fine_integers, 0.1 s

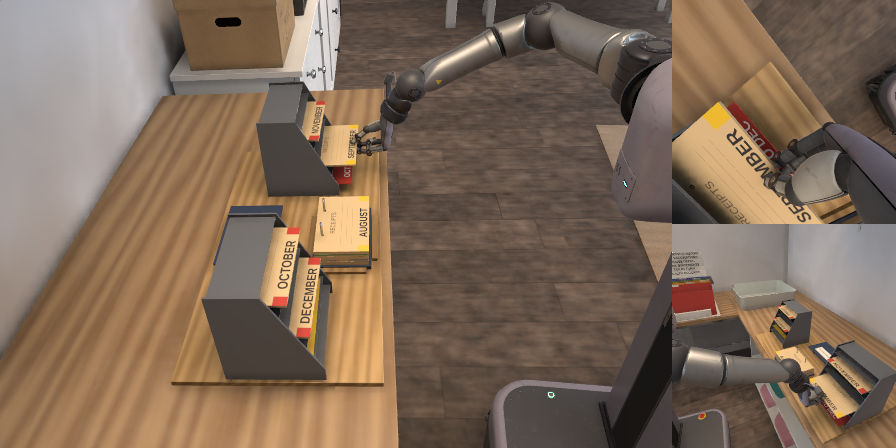R 591 -391 849, 93 8 -36, -36 -4 -93, 0, tips 13 33 104, 20 44 106, 5 45 104, -9 35 49. Base. Camera 433 759 1561, 15 -76 -64, -99 -14 -6
59126,-39090,84939,-15354,13934,-9670,0,1285,3277,10402,1984,4405,10571,459,4463,10447,-869,3498,4871,0,0,0

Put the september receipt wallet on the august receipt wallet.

52650,-39356,85157,-14144,12790,-10430,0,1562,5391,9474,1665,3261,10002,411,3599,10008,-869,3598,4671,18,5,0
